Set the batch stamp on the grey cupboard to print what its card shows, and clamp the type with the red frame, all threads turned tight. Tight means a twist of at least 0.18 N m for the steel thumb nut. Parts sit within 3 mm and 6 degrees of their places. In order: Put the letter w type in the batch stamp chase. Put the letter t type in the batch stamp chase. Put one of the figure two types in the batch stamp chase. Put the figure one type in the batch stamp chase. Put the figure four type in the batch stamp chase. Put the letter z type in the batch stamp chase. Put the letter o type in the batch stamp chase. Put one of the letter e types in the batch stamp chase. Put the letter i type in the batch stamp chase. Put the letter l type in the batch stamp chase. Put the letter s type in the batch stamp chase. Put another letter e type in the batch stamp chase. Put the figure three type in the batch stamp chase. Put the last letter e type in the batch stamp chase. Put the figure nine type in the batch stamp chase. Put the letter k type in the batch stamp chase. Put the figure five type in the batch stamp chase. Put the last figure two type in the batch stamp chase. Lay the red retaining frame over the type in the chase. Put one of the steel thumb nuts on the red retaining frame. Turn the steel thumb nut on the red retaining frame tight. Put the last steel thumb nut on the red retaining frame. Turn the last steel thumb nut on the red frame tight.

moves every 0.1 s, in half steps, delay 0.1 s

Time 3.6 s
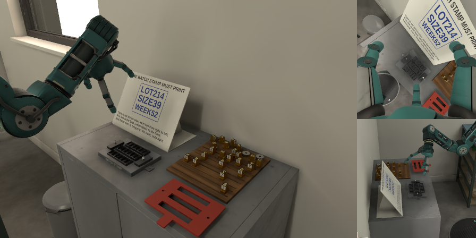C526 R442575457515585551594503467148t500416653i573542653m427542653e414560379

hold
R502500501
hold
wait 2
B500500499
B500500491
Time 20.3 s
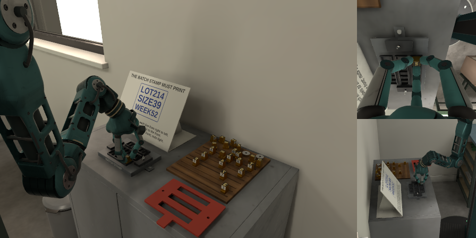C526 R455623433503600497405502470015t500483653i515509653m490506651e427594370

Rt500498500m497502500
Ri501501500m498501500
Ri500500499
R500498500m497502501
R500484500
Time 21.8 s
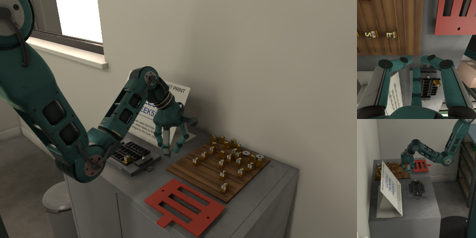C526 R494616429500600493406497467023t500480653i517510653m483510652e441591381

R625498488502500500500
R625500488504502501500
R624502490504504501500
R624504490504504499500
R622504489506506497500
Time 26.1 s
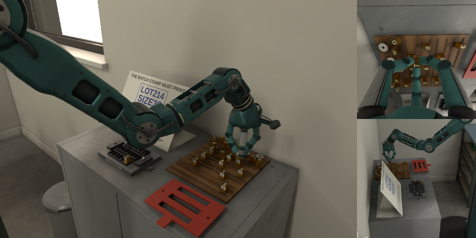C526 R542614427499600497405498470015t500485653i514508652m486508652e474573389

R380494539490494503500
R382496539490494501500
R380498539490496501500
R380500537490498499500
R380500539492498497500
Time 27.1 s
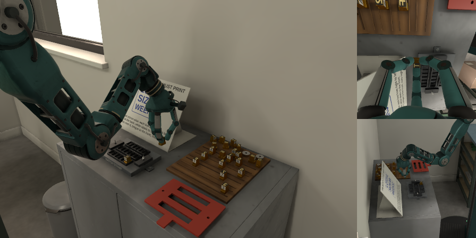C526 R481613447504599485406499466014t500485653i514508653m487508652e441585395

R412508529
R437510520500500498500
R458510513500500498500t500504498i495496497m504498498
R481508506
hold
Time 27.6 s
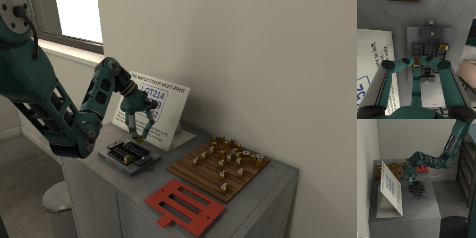C526 R462616453507599486406502467015t500485653i514508653m486508652e432586396

hold
hold
hold
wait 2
R499512496506502499500
R497524494513502496500
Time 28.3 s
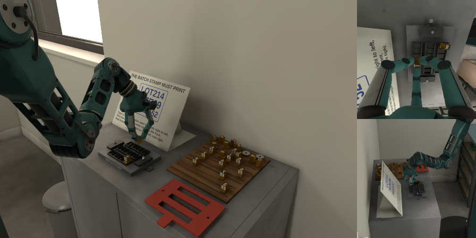C526 R463616453507599486406501467015t500485653i514508652m486508652e432586396

R499524494
R500514498
R502508502
R501508504502500500500
R500508500510500501500
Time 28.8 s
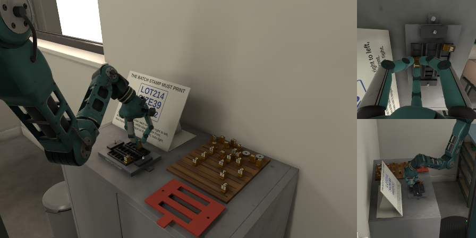C526 R462620452508599491405505468015t500485653i514508652m486508652e431588391

R501508492518500504500
R502508488521500507500
R501508490519500506500t500505499i495496498
R501506496514500504500t500505498i494495497m505497498
Ri493495497
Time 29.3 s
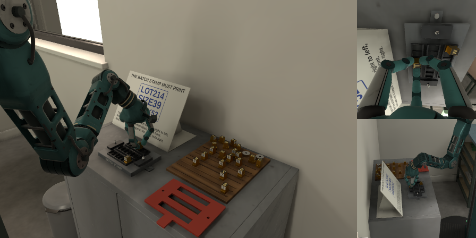C526 R463622451505600505405506469015t500485652i514508652m486508652e430591384

Rt500505498i493495497m506497498
Ri494495497
R500500500
R500486500
R498470504
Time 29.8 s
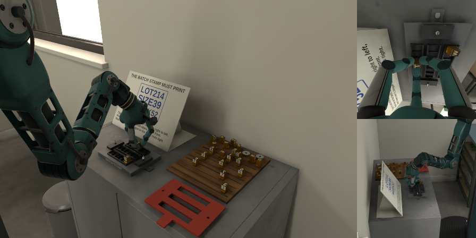C526 R463622451504600508405507469015t500485652i514508653m486508653e430591382

R484464518496494501500t500504498i495496497m505498498
R465472536492486503500i495496497
R442488563483476504500i494496497
R423504583477466505500
R416516592475460505500
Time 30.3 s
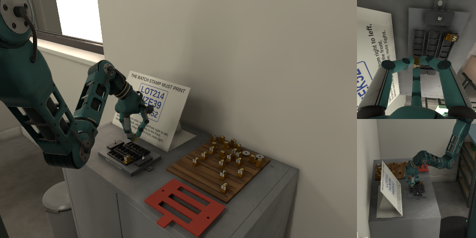C526 R456616458502600502408503460015t500485653i514508653m486508653e430588392

R418524586479464505500i494496497m506497497
R437530567485474504500t500505498i493495497
R456534545492482503500i493495497m507497497
R479536522i494495497m506497497
R493532507500498500500i494495497m506497497
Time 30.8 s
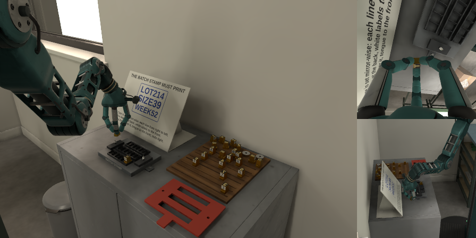C526 R438622477501599484423491437015t500485653i514508653m486508653e424578410

R502522500
R500512498t500504498i495496497m505498498
R500504498i495496497m505498498
Ri495496497m504498498
Ri494496497m505498498
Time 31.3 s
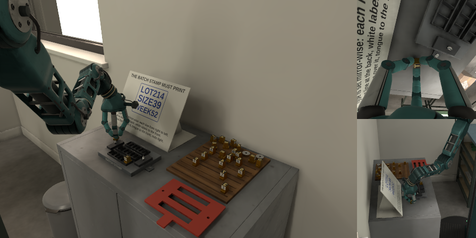C526 R437627478501599484423491436015t500485652i514508653m486508653e424577410

Rt500504499i494496497m505498498
R500502500t500503499i496497498m504499499
Rt500501500i498499500m501499500
Rt500499500i501500500m499500500
Ri501501500m499501500
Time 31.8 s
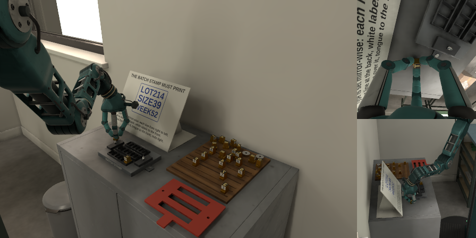C526 R437627478501599484423491436015t500485653i514508653m486508653e424578410

Rt500498499i502501499m498501499
Rt500497500i502501500m498501500
Rt500497500i502501500m498501500
hold
R500494500
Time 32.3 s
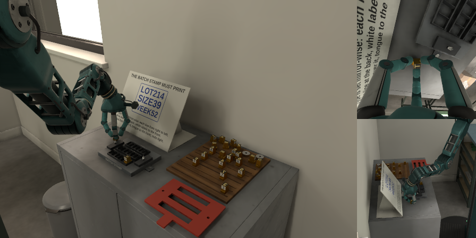C526 R437627478501599484423491436021t500481653i517510653m484509653e424578410

R500464500
R500434500502500500500
R502442498510500501500
R503474494518500502500
R503498494520500501500
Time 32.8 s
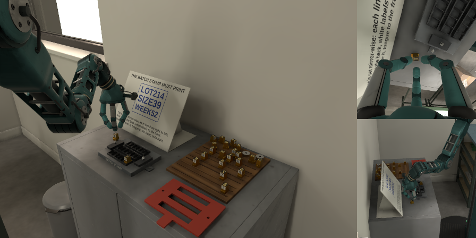C526 R437618478501599488423493436023t500481653i518510653m483510653e424577410

R501508496518500500500
R500524498512500502500
R500536500
R500528500
hold
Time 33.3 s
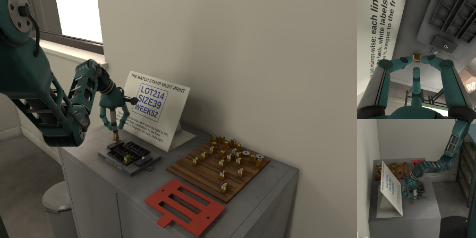C526 R437621477500600500423500436023t500481653i518510653m483510653e425583403

hold
hold
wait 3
R498508500498506500500
R496514498498510498500
R498516498
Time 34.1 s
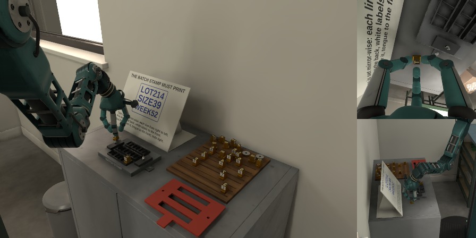C526 R437623477500600500423500437023t500481653i518510653m483510653e424583403

R500516500500502500500
R500512500
hold
hold
hold
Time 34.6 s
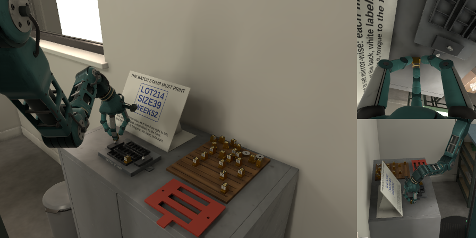C526 R437627477500600499421500439023t500481653i518510653m483510653e424583402

Rt500505500i494497500m505497500
hold
Rt500505500m505497500
Rt500502499i497498498m502499498
Rt500505497i493496496m506496496
Rm507496496
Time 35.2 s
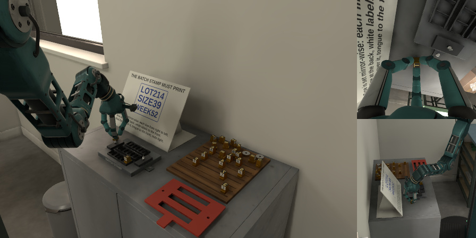C526 R437626477500600499421500439016t500484653i514508653m486508653e424583402

hold
hold
R500488500
R504474497
R519460480501506496500
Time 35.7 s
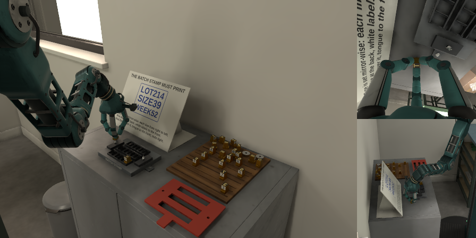C526 R437626477500600499421500439015t500485652i513508653m486508652e424583402

R540452459499514492500
R563452433500524486500
R581458418500532482500
R584476412498536482500
R575488421498532486500
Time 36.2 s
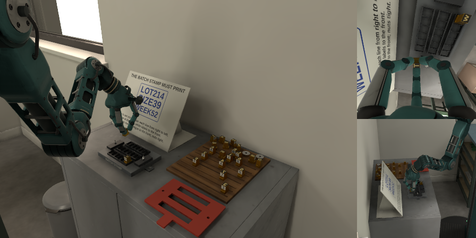C526 R451614462511599499411509455015t500485652i513508653m486508652e426586397

R553506444497522490500
R533516466499512494500
R516514486499506496500
hold
hold
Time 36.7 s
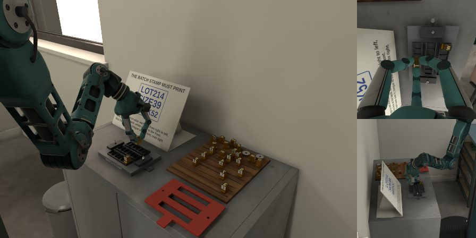C526 R462616452517599496406515468015t500485652i513508653m486508652e428589389

hold
hold
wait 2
R502514500498500502500
R502526500496500503500
R502524500
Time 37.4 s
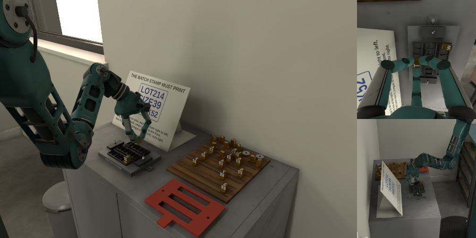C526 R462617452517599496406514468015t500485652i513508653m486508652e429589389

R500514500
R498510500
R496508499500500502500
R500508500503500510500
R506506499504500519500
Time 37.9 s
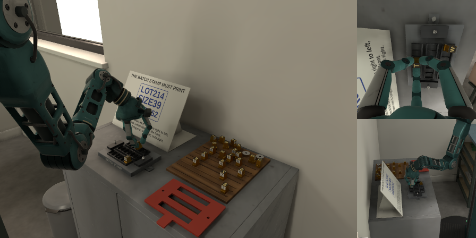C526 R462621452515599494406512468015t500485652i513508653m486508652e429589389

R508506497503500523500
R508504497503500521500
R504502499502500512500
hold
hold
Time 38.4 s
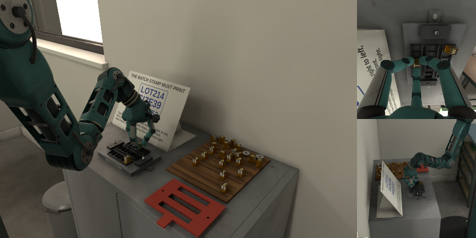C526 R463623451499600497405498468015t500485652i513508653m486508652e432589388

hold
Rt500502499i497498498m503498498
Rt500501500i499500500m501500500
Rt500499500i501501500m499500500
Rt500498500i502501500m499501500
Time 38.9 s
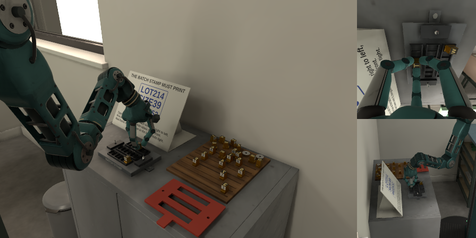C526 R463622452499600497405498468016t500484652i514508653m486508653e432589388

Rt500497500m498501500
Ri502501500m498501500
Ri503501500m498501500
hold
R500492500
R500476500
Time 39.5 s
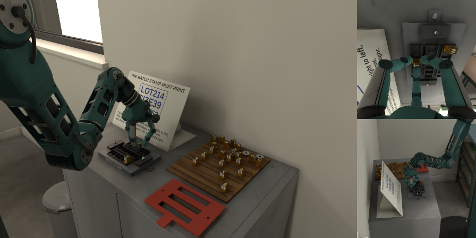C526 R463622451499600497405498468022t500481653i517510653m483510653e432589388

R512468498
R531472494i499500500
R560482487500498502500
R589488481
R610492478
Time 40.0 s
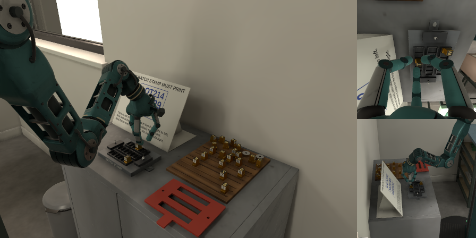C526 R469616450499600497405498468023t500481653i517510653m483510653e435588390

R618496477
R618500475502500500500
R616502474
R612502476504502497500
R602504479
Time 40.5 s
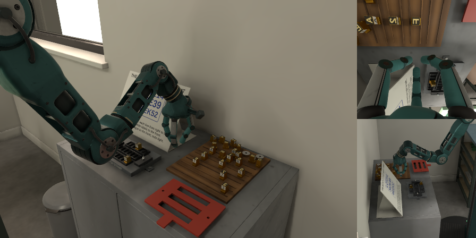C526 R498616444497600497405497467022t500481653i517510653m483510653e448585391

R583510482502502496500
R562514488502502496500
R535518492
R515520496
R502516500
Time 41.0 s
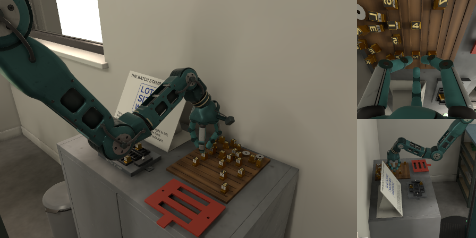C526 R518619440500600500405499469022t500481653i517510653m483510653e457582391

hold
hold
R500500500
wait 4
R500506500
R500512500
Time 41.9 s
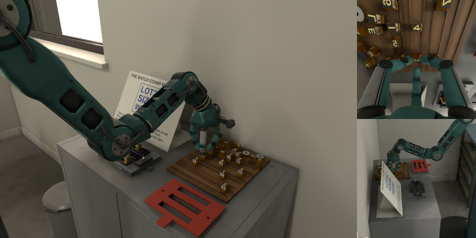C526 R518621440500600500405500469022t500481653i517510653m483510653e457582390

R500518500
R500518500
hold
hold
R500500500
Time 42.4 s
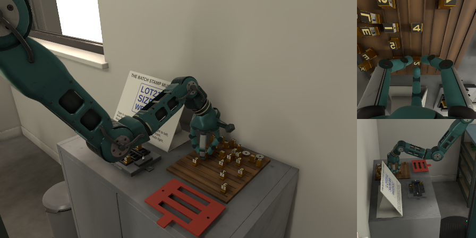C526 R518624440500600500405500469022t500481653i517510653m483510653e456583390

hold
Rt500503500i497498500m503498500
Rt500505500i495497500m505497500
Rt500505500i495497500
Rt500500499i499499499m505497500
Rt500503499i495497498m502499499
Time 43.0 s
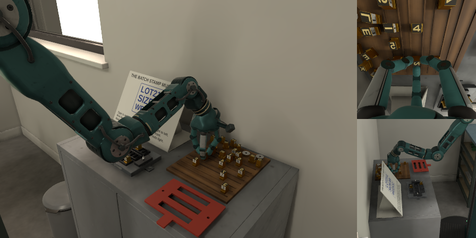C526 R518624440500600500405500469016t500483653i515509654m487507653e456583389

Rt500506497i492495496m505497497
hold
hold
R500470500
R496444501
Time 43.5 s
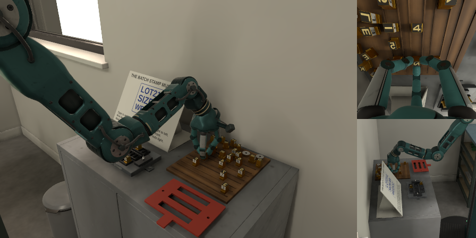C526 R518624440500600500405500469013t500484653i514508653m490506651e456583389

R475446507498500502500t500505498i493496497m501499499
R446466515494498501500i494496497
R410478527490498503500i493496497
R383484533488498502500t500506498i493495496m502498499
R370490538486498500500
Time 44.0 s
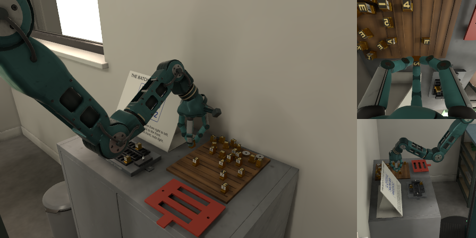C526 R508614443499600496405498468013t500484653i514508653m490506651e453583393

R368494538486500498500
R368498538489502495500
R371500534491502495500
R383504531493502495500
R402508528495502495500
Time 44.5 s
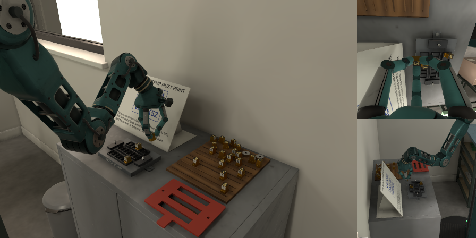C526 R471612453503599485405498469013t500484653i514508653m490506651e438584398

R431516519
R461520509500502498500
R485514504
hold
hold
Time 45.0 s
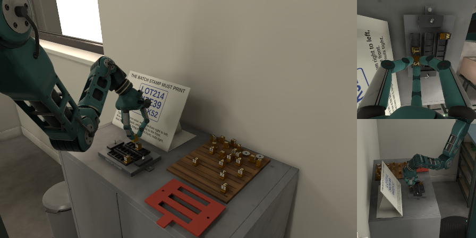C526 R458616457506599484405501470013t500484653i514508653m490506651e430584400

hold
hold
hold
hold
R501512496500498502500
R501526494502496502500t500506497i493495497m501498499
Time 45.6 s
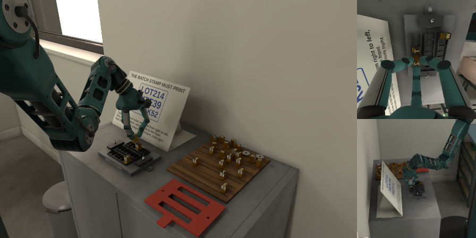C526 R458616457506599484405501470013t500484653i514508653m490506651e430584400

R501524494i493495497m501498499
R502512498i494495496m501498499
R502508502t500505498i494495497m500499500
R501508504502500500500i495495497m500499500
R500508500508500501500i495495497m500499500
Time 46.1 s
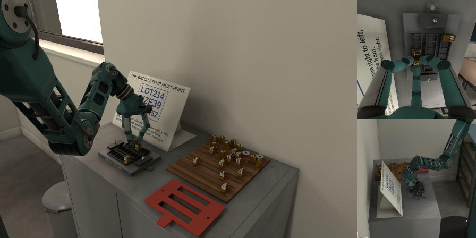C526 R458620456505599485405500469013t500484653i514508653m490506651e430585398

R501506492516500504500i495495497m500499500
R502506488521500507500i494495497m500499500
R501504490521500507500i494495497m500499499
R501502494514500504500i494495497m501498499
Ri494495497m501498499
